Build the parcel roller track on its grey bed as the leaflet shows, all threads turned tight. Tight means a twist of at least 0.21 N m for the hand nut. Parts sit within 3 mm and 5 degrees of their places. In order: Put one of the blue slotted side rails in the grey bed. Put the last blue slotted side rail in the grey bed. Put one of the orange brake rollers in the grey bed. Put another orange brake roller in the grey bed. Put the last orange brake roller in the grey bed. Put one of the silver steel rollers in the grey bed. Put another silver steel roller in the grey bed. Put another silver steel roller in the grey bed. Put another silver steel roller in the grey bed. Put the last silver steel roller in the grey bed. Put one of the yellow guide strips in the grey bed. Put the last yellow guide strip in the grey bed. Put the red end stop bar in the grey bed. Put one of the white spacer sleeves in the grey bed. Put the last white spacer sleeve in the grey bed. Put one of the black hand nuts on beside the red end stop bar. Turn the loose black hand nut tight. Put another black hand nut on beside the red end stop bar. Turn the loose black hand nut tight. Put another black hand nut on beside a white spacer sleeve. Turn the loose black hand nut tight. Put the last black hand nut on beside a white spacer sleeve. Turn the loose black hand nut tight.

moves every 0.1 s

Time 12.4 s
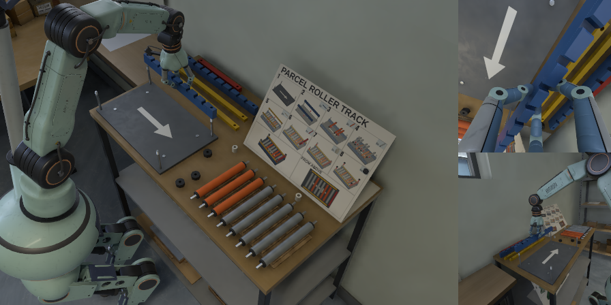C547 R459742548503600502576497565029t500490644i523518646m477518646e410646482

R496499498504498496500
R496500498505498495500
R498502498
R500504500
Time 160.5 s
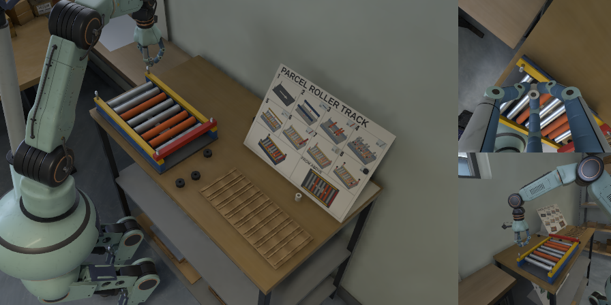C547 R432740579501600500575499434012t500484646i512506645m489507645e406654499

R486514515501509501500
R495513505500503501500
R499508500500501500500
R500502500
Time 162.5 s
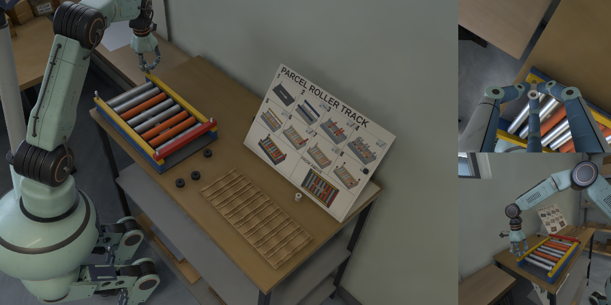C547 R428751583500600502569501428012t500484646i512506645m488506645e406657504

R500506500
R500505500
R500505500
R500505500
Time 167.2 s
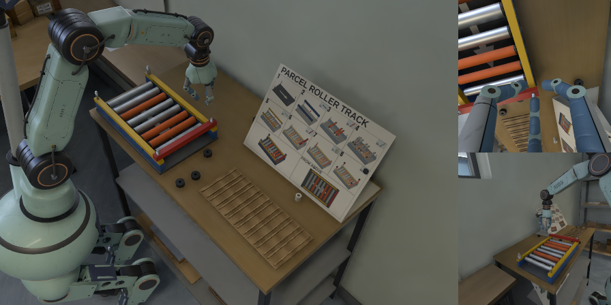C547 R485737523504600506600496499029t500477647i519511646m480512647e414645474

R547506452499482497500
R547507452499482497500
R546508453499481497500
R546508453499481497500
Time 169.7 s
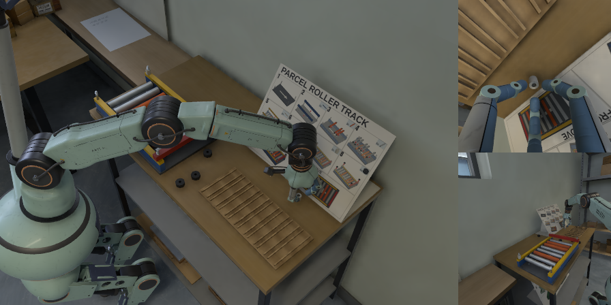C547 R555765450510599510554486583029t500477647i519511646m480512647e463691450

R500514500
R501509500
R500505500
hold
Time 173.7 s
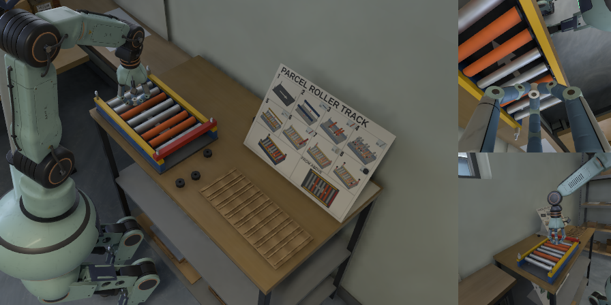C547 R422740528492600500404492525013t500484645i512507644m488507645e394636459

R445497533502478504500
R445498533502478503500
R447500532502478503500
R450501531502479504500
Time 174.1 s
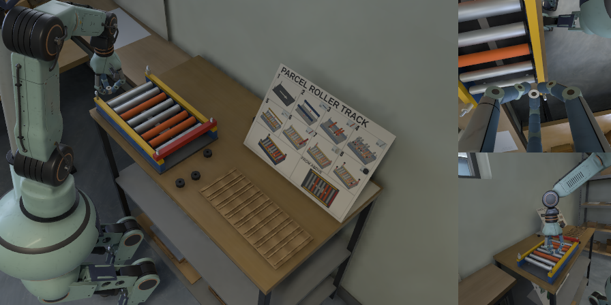C547 R399740542488599499401488492013t500484645i513506645m488507644e395637465

R458505526502483503500
R469508519502488502500
R482510511501493502500
R493509505
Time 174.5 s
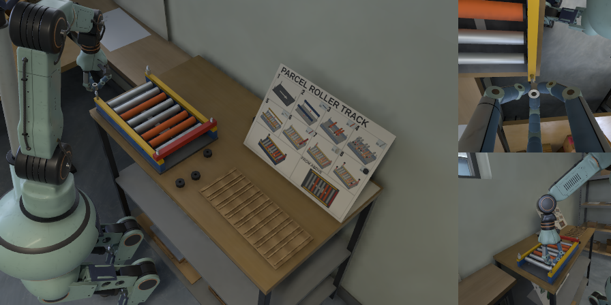C547 R388743548486599498404486477013t500484645i513506645m488507644e395639473

R499506502
hold
Rm504495497
R500500500
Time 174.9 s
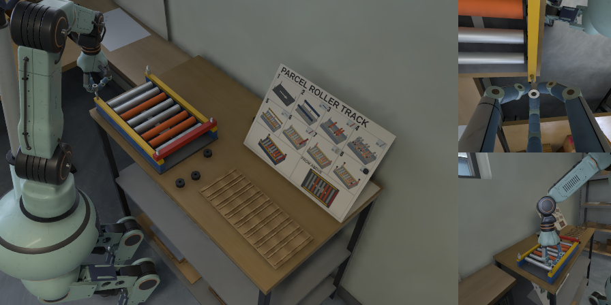C547 R388744549486599499404486477013t500484645i512506645m488506644e395639474

hold
hold
R499500500500500499500
R497500501500500497500
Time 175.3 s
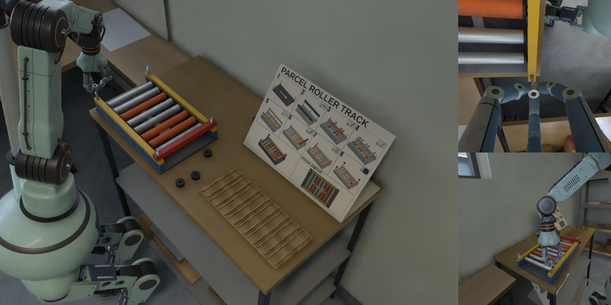C547 R387744549487599499404487477013t500484645i512506645m488506644e395639474

R496501502499500496500
R497503501
R500505500
R501506499
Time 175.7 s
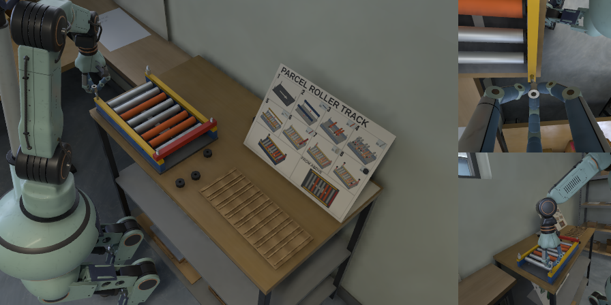C547 R387746549490599498403490477013t500484645i512506645m488506644e394639475

R500506500
R500500500
hold
hold
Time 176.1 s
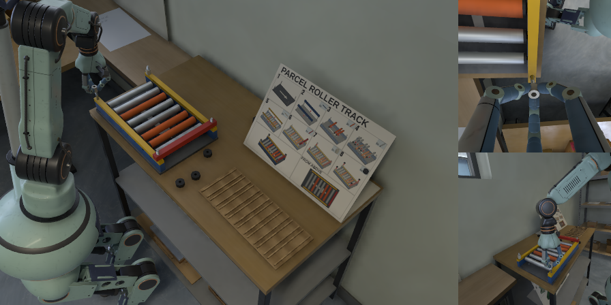C547 R387746549490599498403490477013t500484645i512507645m488506644e394639475

hold
hold
Rm506496498
hold
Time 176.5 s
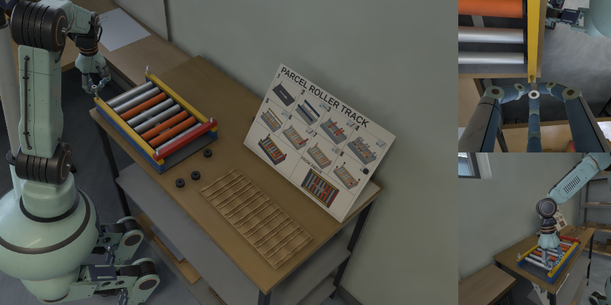C547 R387746549490599498403490477013t500484645i512507645m488507645e394639475

R500501499
R500502499
hold
R500502501
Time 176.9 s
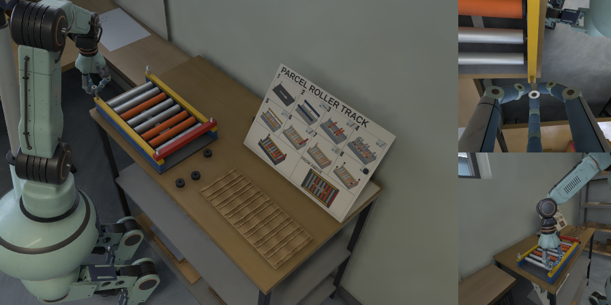C547 R387746549490599498403490477013t500484645i512507645m488507645e394639475

R499502501
R498501501
R498500500
R499500499
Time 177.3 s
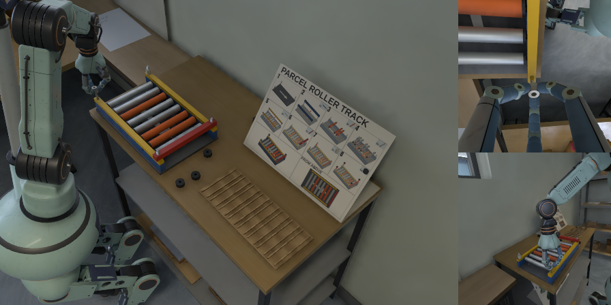C547 R387747549490599498403490477013t500484645i513506645m488506645e394640476

hold
R500500499
R500500500
hold
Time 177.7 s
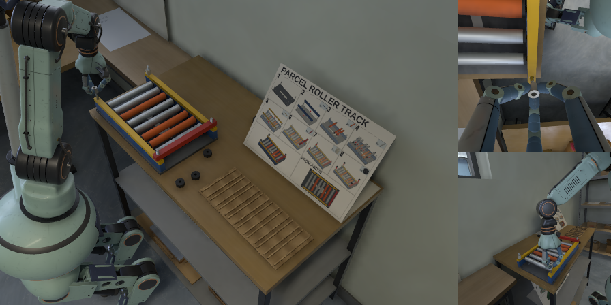C547 R387747549490599498403490477013t500484645i512506645m488506645e394639476

R499500501
hold
hold
hold
hold
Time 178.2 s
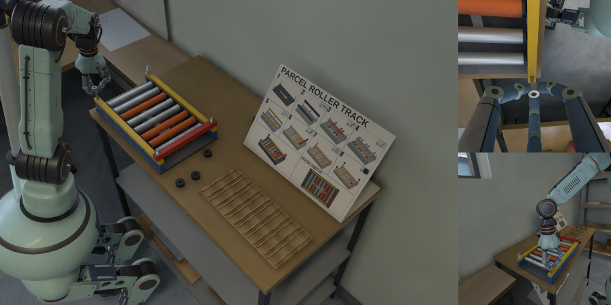C547 R387747549490599498403490477013t500484645i513506645m488506645e394640476

R499501500
R499503500
R499505500
R499506500i494497497m505495496
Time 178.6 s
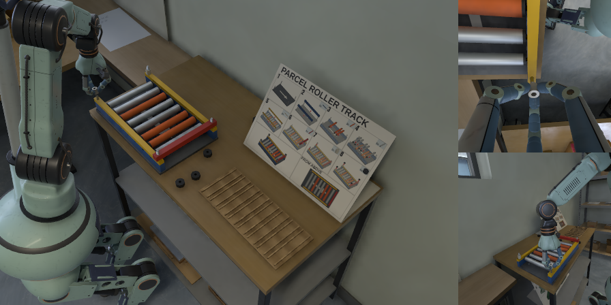C547 R387748549490599498403490477013t500484645i513506645m488506645e394640476

R499506500
hold
hold
R499501501
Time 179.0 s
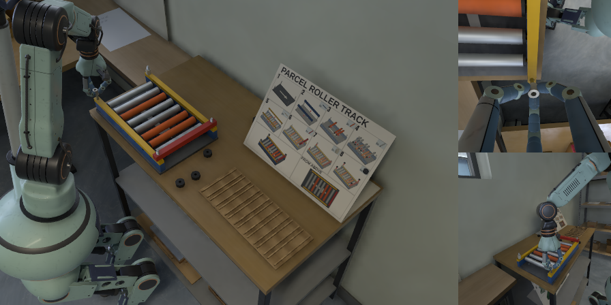C547 R387749549490599498403490477013t500483645i513506645m488506644e394640477

hold
hold
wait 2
R499501500
R499502500
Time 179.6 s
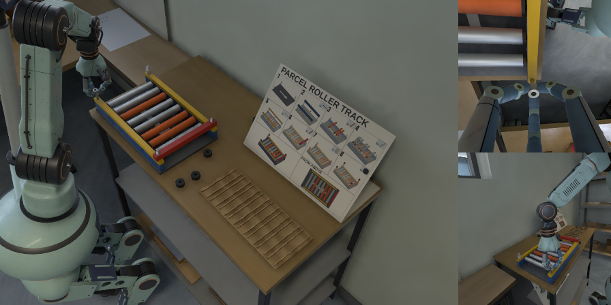C547 R387749549490599498403490477013t500483645i513506645m489506644e395640477

R499503501
R499503501e501504500
R499504500i494496497m504496498e501506499
R500500500e500498501
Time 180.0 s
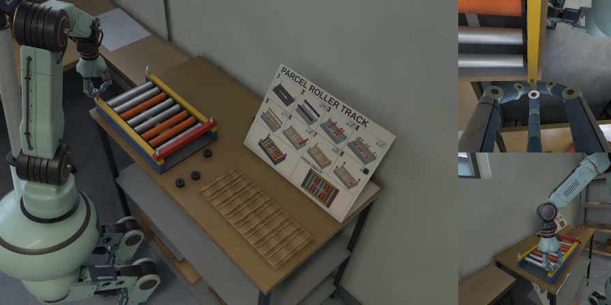C547 R387750549490599498403490477012t500484645i512506645m489506644e395641477

hold
hold
hold
R499499500
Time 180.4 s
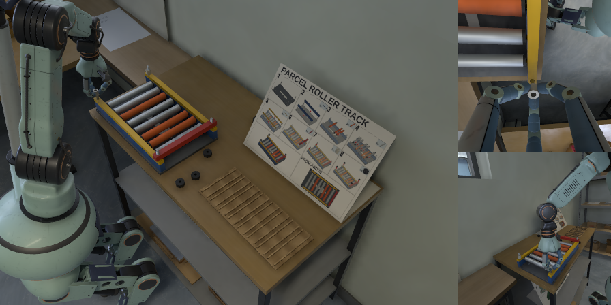C547 R387750549490599498403489477012t500483645i512506645m488506644e395640477

hold
R500499500e500504497
R500499500e501508494
R499499500e502512492
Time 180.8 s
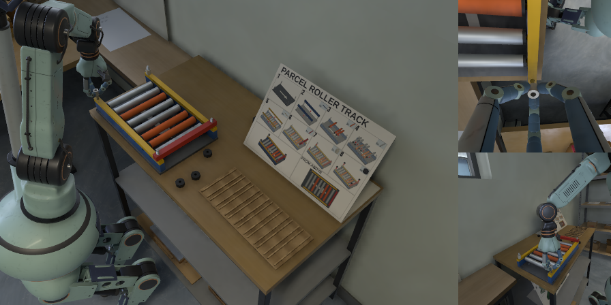C547 R387750549490599498403490477012t500483645i512506645m488506644e395642476

Re503515491
Ri496495497m503497498e503517491
Re504516492
Re504514494
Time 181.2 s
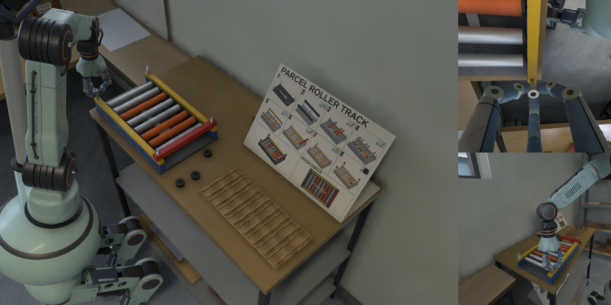C547 R387750549490599498403490477012t500483645i512506645m488506644e396648472

R500501500e503512496
Re502507498
hold
hold
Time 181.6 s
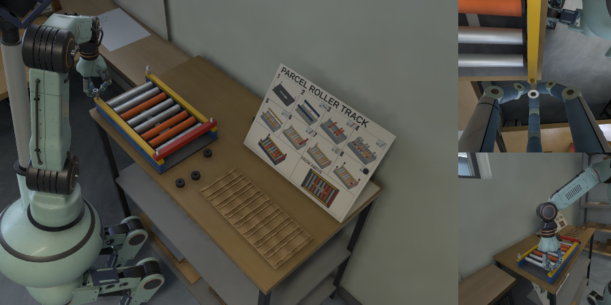C547 R387750549490599498403490477013t500483645i512506644m488506644e397652471

hold
hold
hold
R499501500
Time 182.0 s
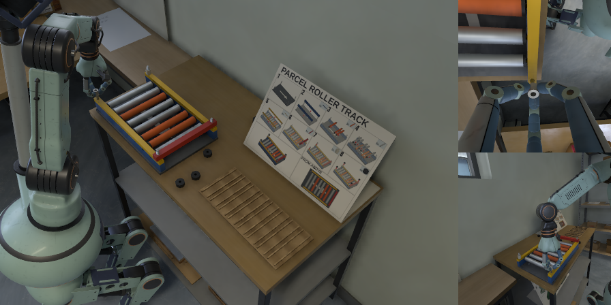C547 R387750549490599498403490477013t500483645i512506644m488506644e397652471

R500503500
R500505500
R500506500
R500507500
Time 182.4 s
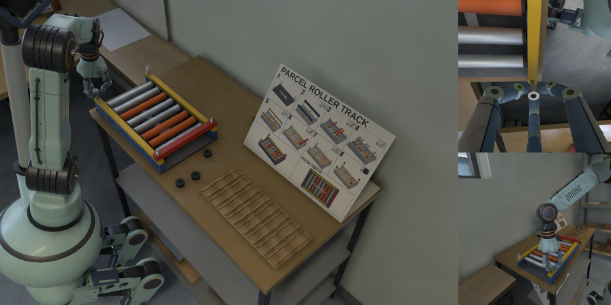C547 R387751549490599498403490477012t500483645i512506644m488506644e397652472

R500507500
R500507500
R500507500
R500506500t500508497i495494497m503496498
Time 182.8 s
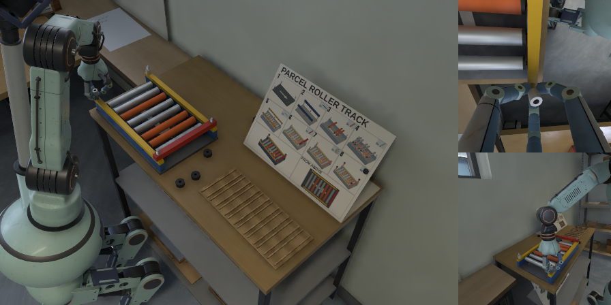C547 R387754549490599498403490477007t500487644i510504643m490504643e397652473

R500505500t500504499i494499498m505499498
R499505500m505500498
R499499500
Rt500504499i495498498m503498499
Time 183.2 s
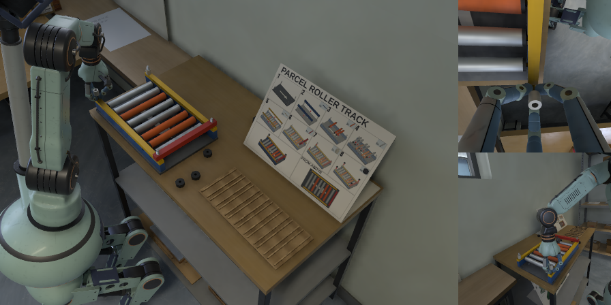C547 R387755549490599498403490477005t500487644i509504643m492504643e397652473

Rt500505498
Rt500506498i496497498
hold
Rt500506497i495496497m503497498
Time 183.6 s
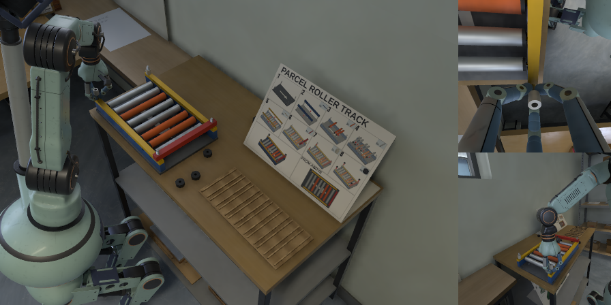C547 R387754549490599498403490477004t500487645i509504644m492504643e397652473

Rt500504498i497498498m502498499
Rt500501500i499500500m501500500
Rt500498500i502501500m498501500
Rt500496500i503502500m497502500
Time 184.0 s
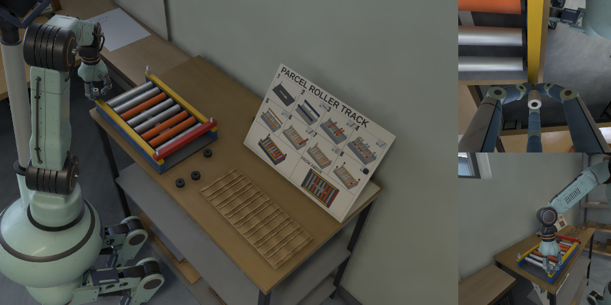C547 R387754549490599498403490477006t500486646i509504644m492504643e397652473

Rt500493500i507504501m493504501
Rt500493501i508505502m492505502
Ri507505502m492505502
Rm495504502
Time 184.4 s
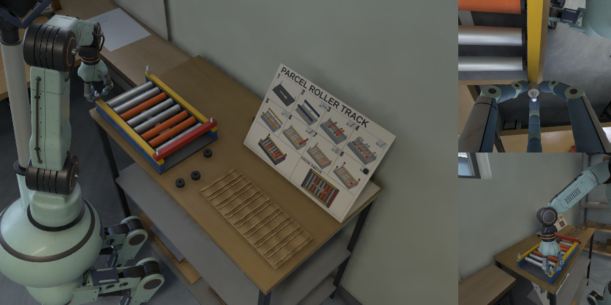C547 R387754549490599498403490477023t500479646i517509645m484509645e397652473

Rt500499500i503502501m497502501
Rt500499500m498501501
hold
hold
R500494500t500495500i505503500m495503500
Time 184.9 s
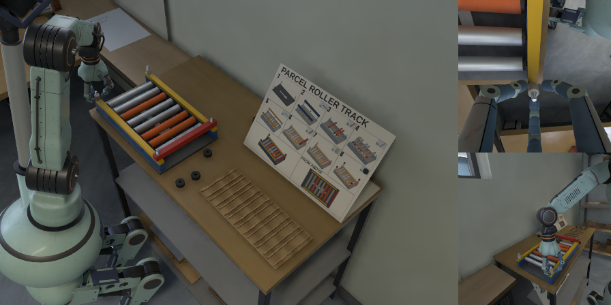C547 R387754549490599498403490477029t500477646i520511646m481511646e397652473

R501486500
R505475495500502500500
R511468487499505499500
R523468475499509499500
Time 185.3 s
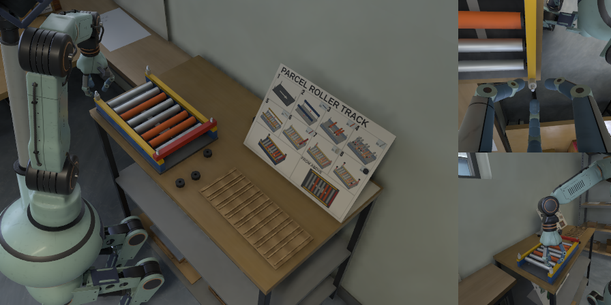C547 R390743545491600498402490482039t500473646i524514646m476514646e397651466

R534473464499513499500
R540480458498515498500
R542487455498516498500
R543494455498517498500
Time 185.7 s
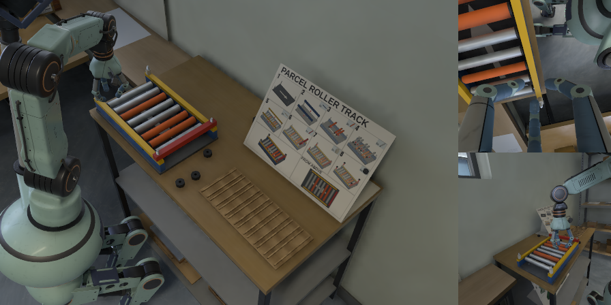C547 R408735526492600499400492505039t500473646i524514646m476514646e394649448

R544498454498518497500
R544501453498518497500
R544503453498517497500
R544506454498517497500
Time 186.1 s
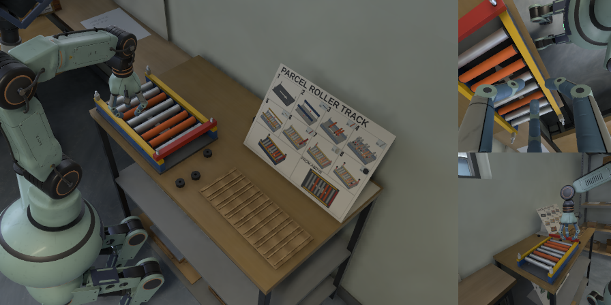C547 R426735506494600499405495531039t500473646i524514646m476514646e383648439

R545509453498518497500
R544511454498517497500
R543514454498517497500
R544517454498517497500
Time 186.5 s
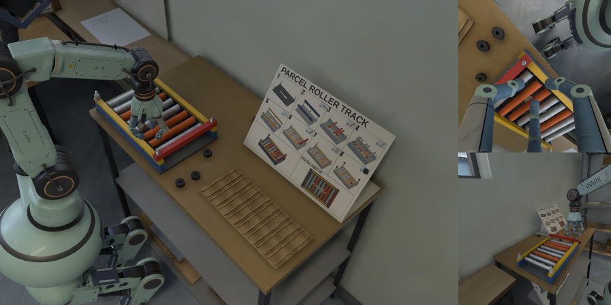C547 R445740486497600499416498555039t500473646i524514646m476514646e375648447

R543520455498516497500
R541525457499515497500
R537530460499515498500
R528534469499511498500
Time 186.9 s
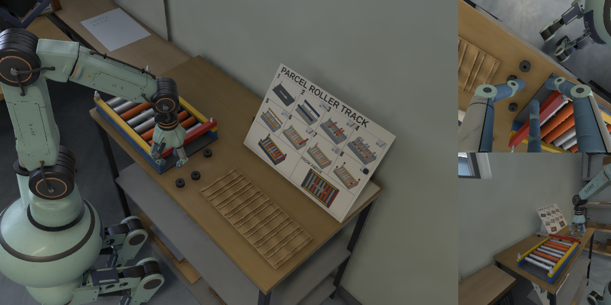C547 R462751468499600499430499572039t500473646i524514646m476514646e384648458

R518536480499507498500
R508529491
R502519497499501499500
R500509500
